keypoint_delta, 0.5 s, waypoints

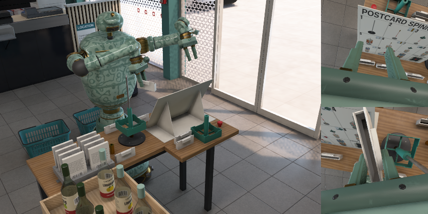R -116 689 1630, 24 96 -15, -52 -1 -85, 26. L 174 631 1869, 29 89 -37, -79 0 -61, 42. Base. Camera 1772, -2 46 89, 100 3 0

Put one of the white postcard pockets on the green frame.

R480680519493500470475501498 L500500499 B500500500
